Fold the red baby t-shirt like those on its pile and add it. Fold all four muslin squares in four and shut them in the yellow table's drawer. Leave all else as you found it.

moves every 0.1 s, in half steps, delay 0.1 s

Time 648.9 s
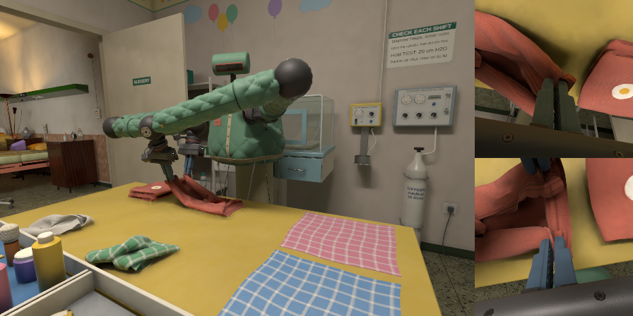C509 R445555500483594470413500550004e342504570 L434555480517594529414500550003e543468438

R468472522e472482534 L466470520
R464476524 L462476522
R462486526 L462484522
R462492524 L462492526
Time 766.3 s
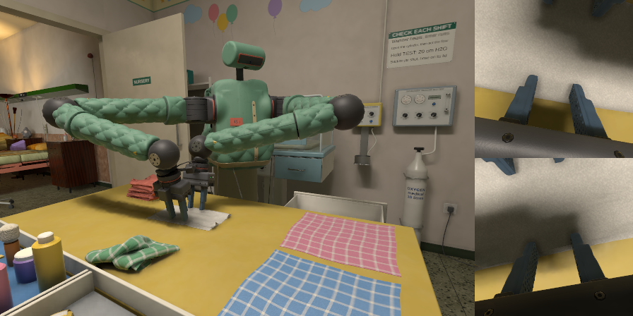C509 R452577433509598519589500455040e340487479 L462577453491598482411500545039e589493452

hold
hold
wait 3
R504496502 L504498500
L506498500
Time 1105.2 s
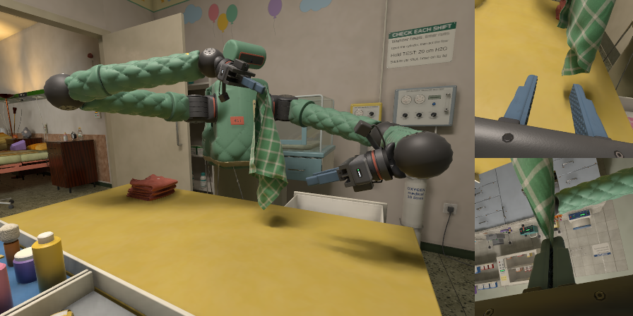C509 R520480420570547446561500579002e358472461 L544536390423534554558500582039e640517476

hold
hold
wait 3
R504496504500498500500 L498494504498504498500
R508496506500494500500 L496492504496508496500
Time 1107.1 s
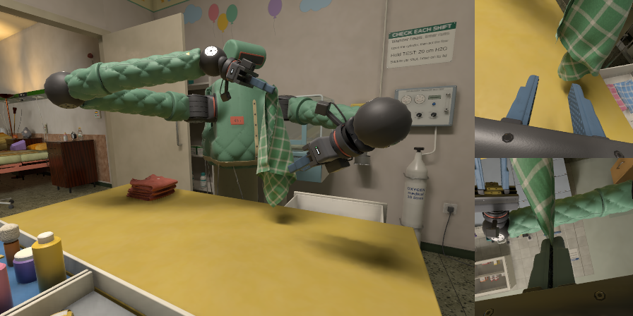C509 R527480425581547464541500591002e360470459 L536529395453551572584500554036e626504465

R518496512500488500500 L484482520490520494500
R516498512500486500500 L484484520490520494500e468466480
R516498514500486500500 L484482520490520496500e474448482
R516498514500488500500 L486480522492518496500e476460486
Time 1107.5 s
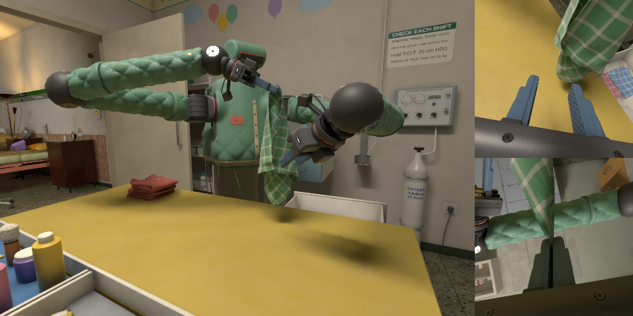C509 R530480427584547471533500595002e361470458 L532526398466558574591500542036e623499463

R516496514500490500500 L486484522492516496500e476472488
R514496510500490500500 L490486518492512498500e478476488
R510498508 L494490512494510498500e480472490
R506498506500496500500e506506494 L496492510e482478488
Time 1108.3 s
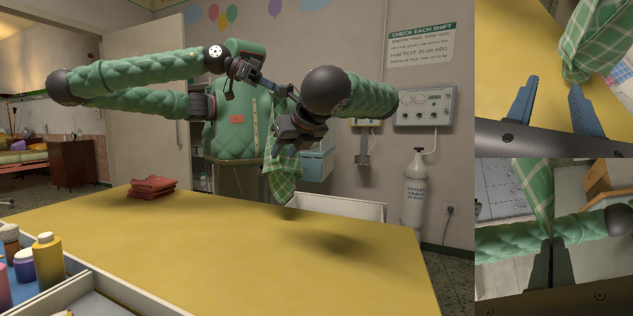C509 R534479429586547480523499597002e363469456 L528522403478565573596500529036e621486461

hold
hold
R504498506
hold
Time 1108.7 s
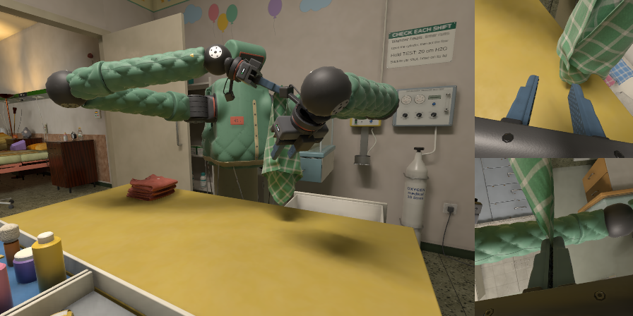C509 R534480429586547480523499597002e363470456 L528523403478565573596500529036e621486461

hold
hold
hold
hold
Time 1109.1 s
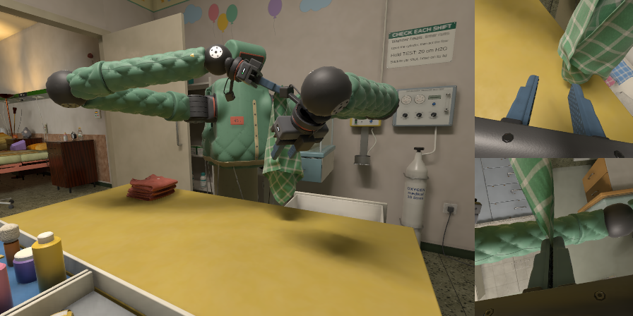C509 R534480429586547480523499597002e363470456 L528523403478565573596500529036e621486461

hold
hold
hold
hold
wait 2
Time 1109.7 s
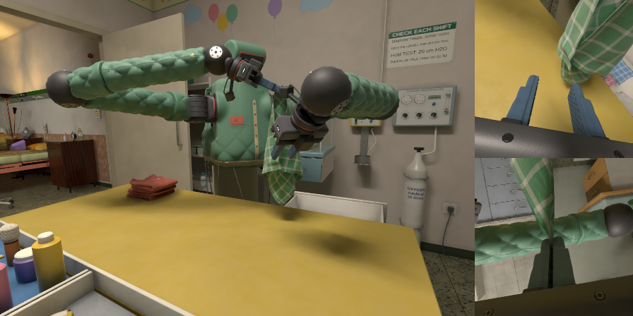C509 R534480429586547480523499597002e363470456 L528523403478565573596500529036e621486461

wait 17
L504500504502498500497
L508504508504492502493
L514508510506488504500
L516510514508484504497
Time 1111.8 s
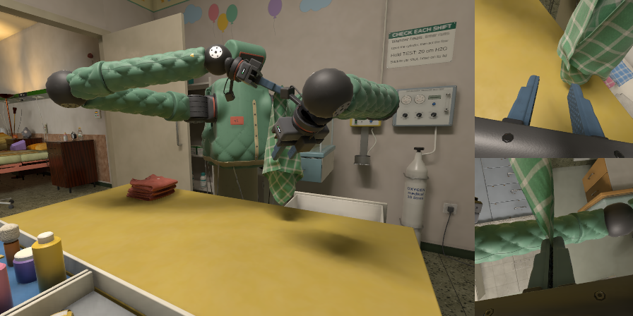C509 R534480429586547480523499597002e364470456 L529523403476564573595500531029e623487462

L516512516510484504500
L514512518508484504500
L510512520508484504500
L510512522508484504500e522522514
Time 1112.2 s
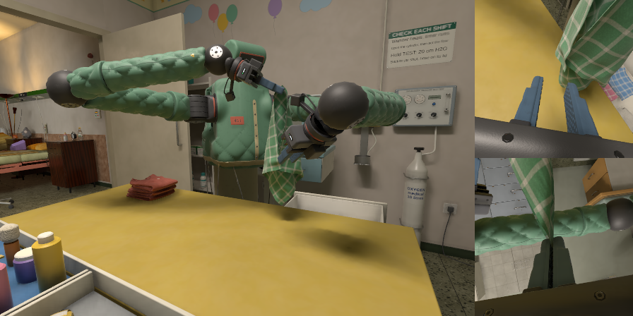C509 R534480429586547480523499597002e363470456 L532526406466558574591500542026e629492465

L506512524508486506500
L504512524508486504497
L500512522506490504500
L500510520504492504500
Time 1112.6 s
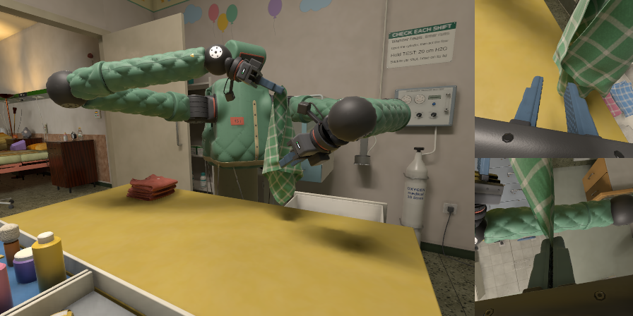C509 R534480429586547480523499597002e363470456 L533530410457553573586500551025e636496469

L498506516502494504500
L498502510502496502500
hold
L502498504
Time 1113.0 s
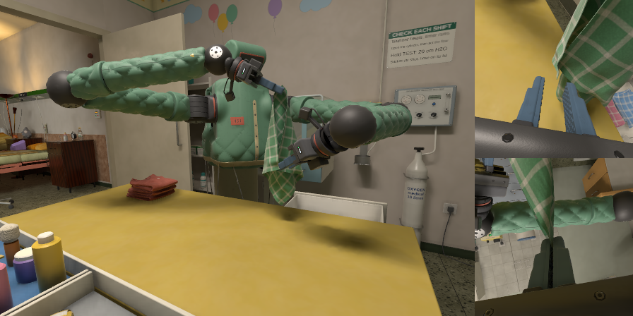C509 R534480429586547480523499597002e363470456 L532532413452550572583500555023e639499471

hold
hold
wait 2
L500498506
L496498510
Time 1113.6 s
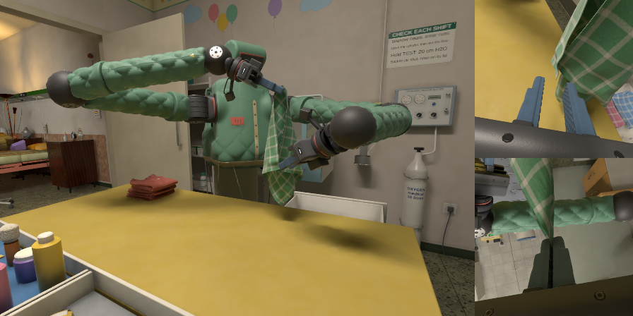C509 R534480429586547480523499597002e363470456 L532532413452550572583500555023e640499471

L492500514
L490500516
L490500518e492504496
L492500518
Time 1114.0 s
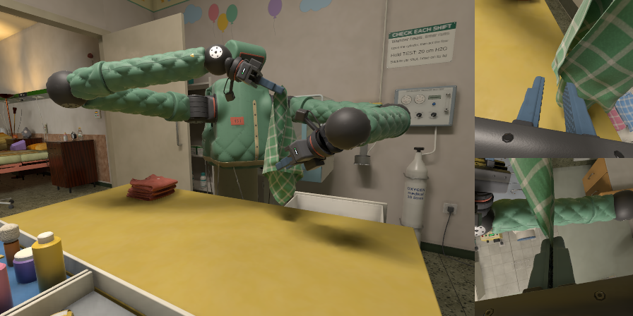C509 R534480429586547480523499597002e363470456 L531532415452550572583500555023e640500472

L492500518
L490500518
L490500518
L490500518
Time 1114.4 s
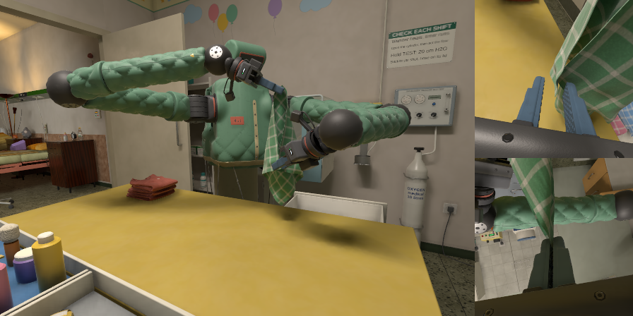C509 R534480429586547480523499597002e363470456 L528533419452550572583500555023e641500472

L490500516
L492498514
L496498510
L498498508
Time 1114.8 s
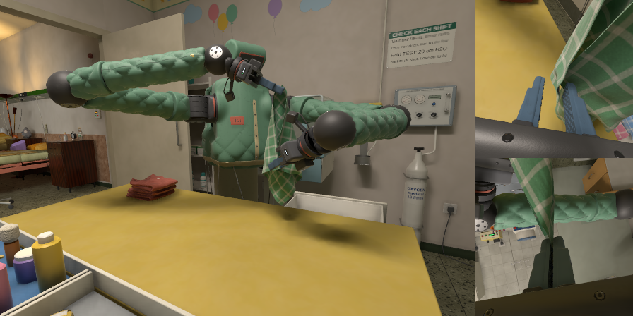C509 R534480429586547480523499597002e363470456 L526533421452550572583500555023e641501473

hold
L500498504
hold
hold
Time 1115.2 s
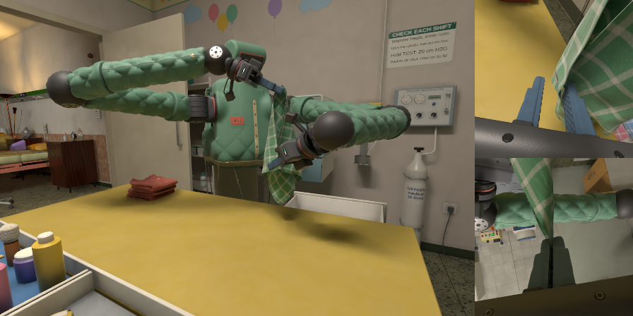C509 R534480429586547480523499597002e363470456 L526534422452550572583500555023e641501473

hold
hold
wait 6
L504500506500500500490e494496496
L508500508500498500476e498498498
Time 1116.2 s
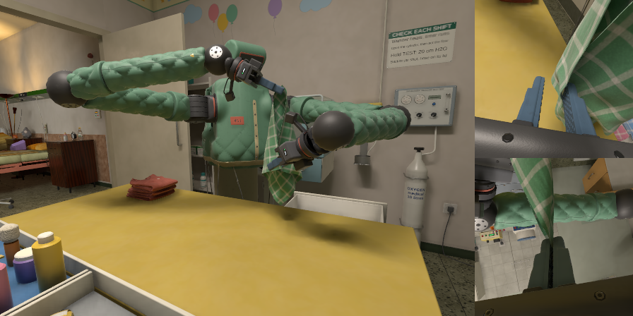C509 R534480429586547480523499597002e363470456 L526534422452550572583500555023e641501473

L510498508e500502500
L510498508e498508500
Le492508496
hold
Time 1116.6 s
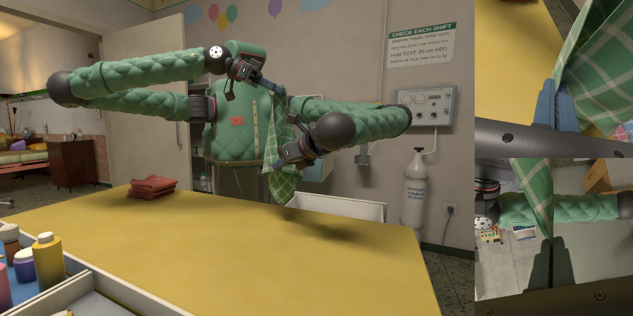C509 R534480429586547480523499597002e363470456 L528534423451550572583500556001e643500474

L502498502
hold
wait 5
R502498502500502502500 L506494490498498498500
R500498500500504504500 L510490476496496498500
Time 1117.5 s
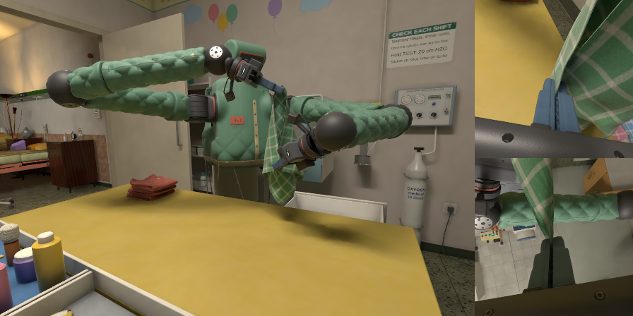C509 R534480429586547480523499597002e363470456 L528534423451550572583500556001e643500474

R496496496500506508500 L516486460496494496500
R492496492500506510500 L519482452494492496500e480486484
R492496490502508512500 L521478446492490494500e480480484
R492496488502508512500 L521478446490490494500e480478484
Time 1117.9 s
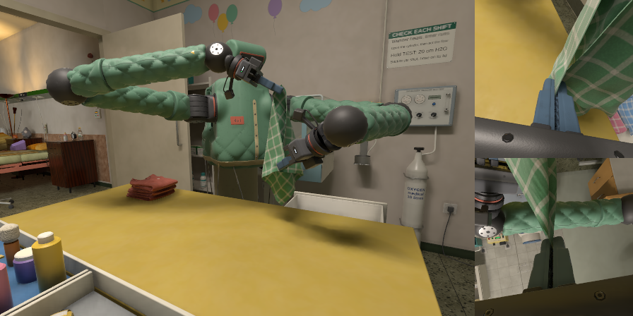C509 R533480428583551477527500596002e364468456 L530532415450553568581500559001e642498473

R490496484504508512500 L523474446490490494500e480476484
R488500480504508512500 L527474450490488492500
R486500474504510514500 L529470450490488490500
R486502474504510514500 L529468454488488490500
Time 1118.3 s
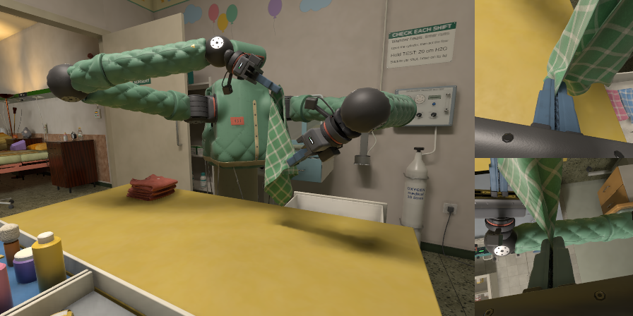C509 R530480424577558473533500595002e365465456 L535527403448560561576500565001e641492471

R482504470506508514500 L529466454488488488500e482468486
R480506468506508514500e514492492 L529466454488488488500e484464488
R480508464506508516500e514488490 L529464454486488488500e482464488
R480508462504510516500 L531464456486488486500
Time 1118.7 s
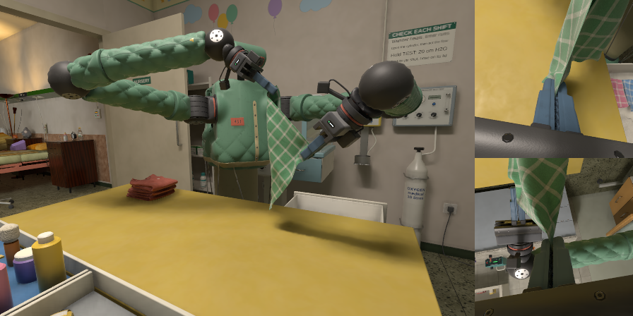C509 R526482417569567472538500592002e366463455 L541521392448568551570500571001e640484471

R480514462506510516500 L531466456486488484500
R478514460508510518500 L529464454486488484500
R478514458508510518500 L525466452486488482500e470462486
R480516458508512518500 L523470454486488480500e466458484
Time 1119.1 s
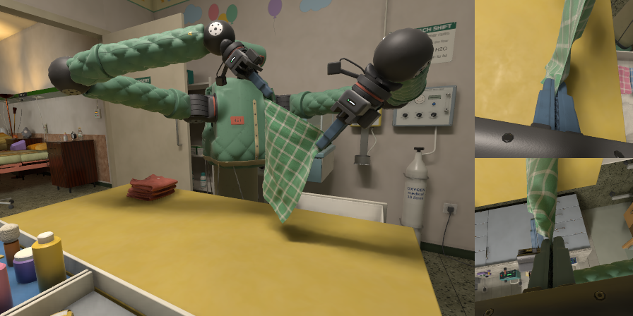C509 R522484408559576471544500590002e368460454 L547514382452578540564500577001e639476470

R480518460508512518500 L519472456484490480500
R482524460510512518500 L519472456484492480500
R484528460510512518500 L518474458486492480500
R484530460510512518500e534496478 L518478460486492480500
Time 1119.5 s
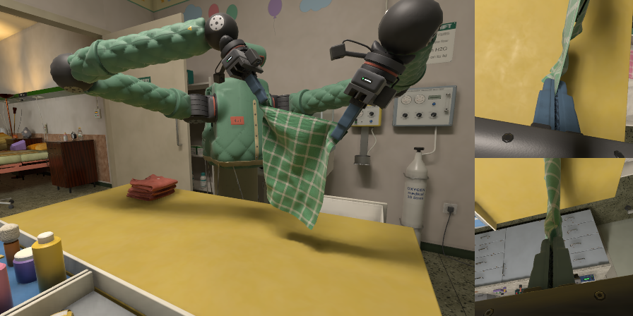C509 R517489399547584472551500586002e372458452 L551509372461588528558500582001e634467469

R486532460510512518500e536496478 L516480462486492478500
R488532464510510516500e536498478 L516480464486492478500
R488532468510510516500e534504478 L512484470488494480500
R488526472508508514500 L510484476488496484500
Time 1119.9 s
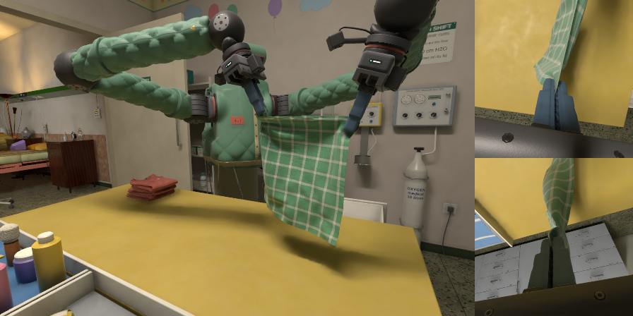C509 R514497390535590475558500582002e377457448 L553505364473595517553500585001e629460467

R492520482506506510500 L510490484492496488500
R494514490504504508500 L510490490494498492500
R496506498 L508494496
L506496500
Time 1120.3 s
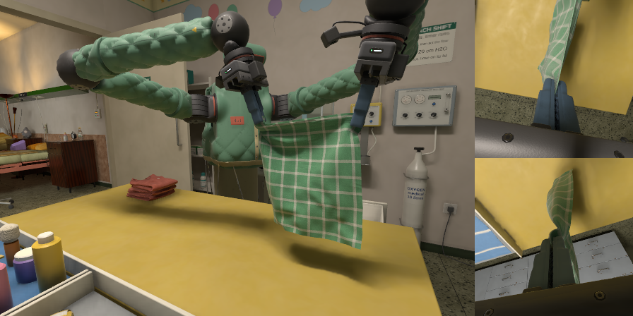C509 R513502384528593478561500579002e381457446 L554503359482598511551500586001e625456466

hold
hold
hold
hold
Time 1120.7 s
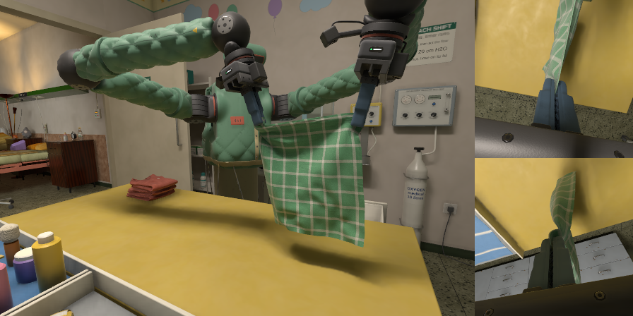C509 R513502384527594478561501579002e381457446 L554503359482598510551500586001e625455466

hold
hold
hold
hold
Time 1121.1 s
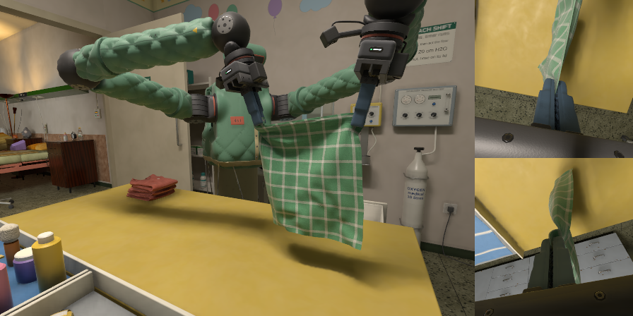C509 R513502384527594478561501579002e381457446 L554503359482598510551500586001e625455466

hold
hold
hold
hold
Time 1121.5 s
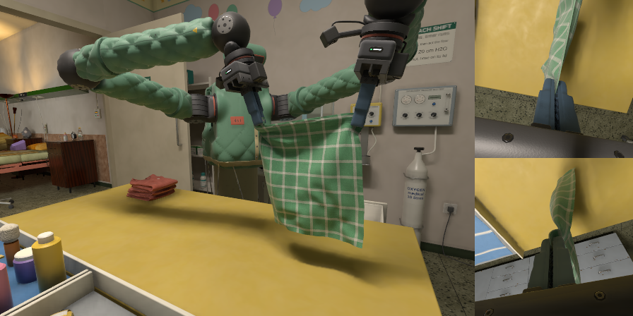C509 R513502384527594478561501579002e381457446 L554503359482598510551500586001e625455466

hold
hold
hold
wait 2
R496506502502500502500 L502504500500498500500
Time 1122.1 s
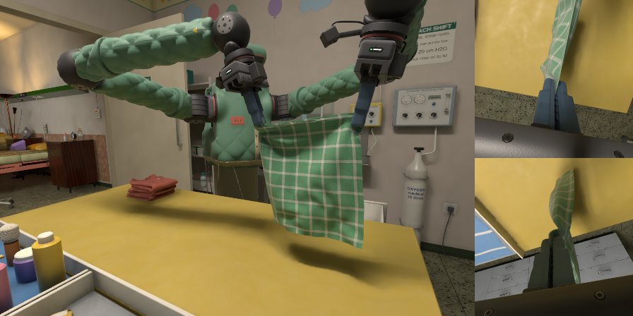C509 R513502384527594478561501579002e381457446 L554503359482598510551500586001e625455466

R494516498504500504500 L498514496
R492530494504498506500 L496528496e470524478
R494540494504496506500 L496536496e474526482
R500546498504496506500 L502540500e484530488
